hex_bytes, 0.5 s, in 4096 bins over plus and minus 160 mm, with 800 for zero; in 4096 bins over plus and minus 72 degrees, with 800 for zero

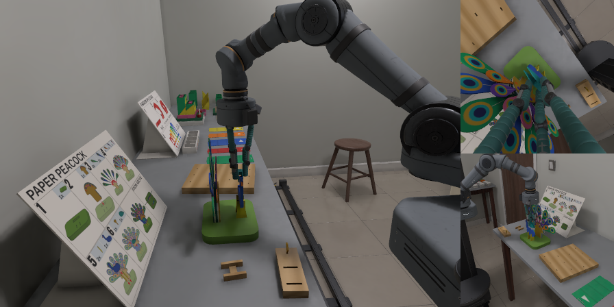R 8 324 800, 0 100 0, 100 0 6, 21. Base. Camera 476, -1 32 95, 100 4 0

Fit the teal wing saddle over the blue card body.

8047FE835800800800DF4800800800
